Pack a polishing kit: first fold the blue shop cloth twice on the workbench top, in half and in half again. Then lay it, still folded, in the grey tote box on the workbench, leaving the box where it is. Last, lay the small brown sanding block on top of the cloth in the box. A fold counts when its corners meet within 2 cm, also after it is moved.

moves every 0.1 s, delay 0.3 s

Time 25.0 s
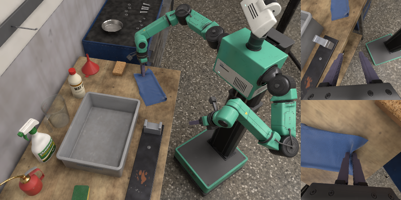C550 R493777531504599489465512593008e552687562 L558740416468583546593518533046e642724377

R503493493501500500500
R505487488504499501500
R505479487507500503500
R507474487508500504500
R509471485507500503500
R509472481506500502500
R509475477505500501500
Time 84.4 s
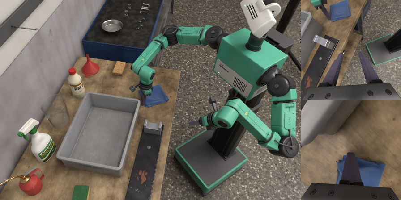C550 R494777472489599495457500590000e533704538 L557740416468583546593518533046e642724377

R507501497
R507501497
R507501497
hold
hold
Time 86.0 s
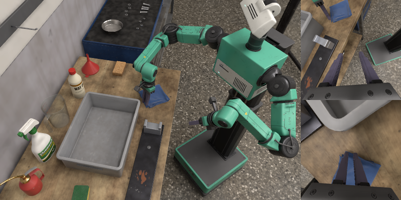C550 R498771469492599491431500572014e533702539 L557740416468583546593518533046e642724377

R505499499499463497500e496499494
R505499499499463497504
R504498499499465498500
R504499499499469498500
R504503499500477498500
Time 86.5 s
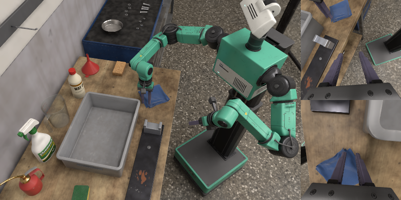C550 R499770469504599489401506514026e533702538 L557740416468583546593517533046e642724377

R503506500500485499500
R502505501500493500500
R501501501500498500503
hold
hold
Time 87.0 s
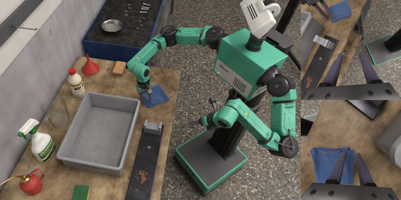C550 R501772469513599492407509466030e531703534 L557740416468583546593518533046e642724377

hold
hold
hold
R501503500
R501507500
R501509500
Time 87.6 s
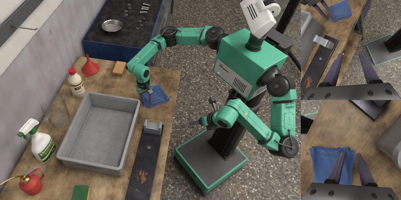C550 R501772469513599492407509464033e531703534 L557740416468583546593517533046e642724377

R501508501
R501507501
R501505500
hold
R501500500500500500495
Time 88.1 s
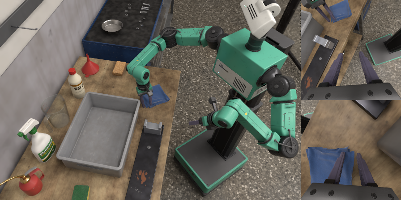C550 R501776469513599492407509464033e531704534 L557740416468583546593517533046e642724377

R502500500
R503500501500499499491
R503500501501499498493
R503500501501500498493
R503500501
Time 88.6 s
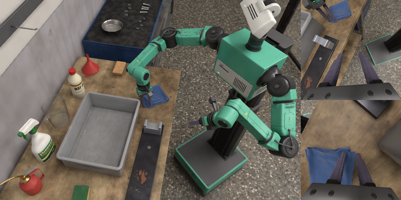C550 R501777469513599492407510464025e531705533 L557740416468583546593518533046e642724377

R503500502500500499497
R503500502
R503500501500500501496
R503500501499500503500
R503500502498500505497
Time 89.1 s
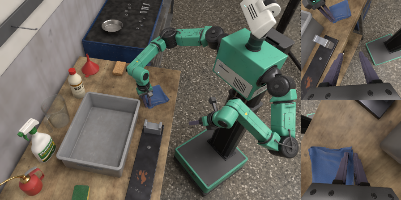C550 R502777469516598493408513464014e531705533 L557740416468583546593518533046e642724377

R504500502498501505500
R504500502498501505500
hold
hold
hold
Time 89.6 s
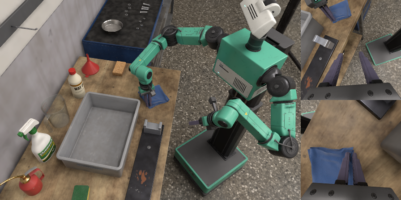C550 R503776470510599491407506464008e532704536 L557740416468583546593517533046e642724377

R501500500500500500504
hold
R501499500
hold
R501499501500500500497
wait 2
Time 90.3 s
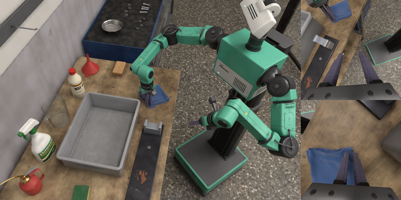C550 R503776470508599490407504464012e533704538 L557740416468583546593517533046e642724377

R501500500500500500497
hold
R501499500
hold
R501498500
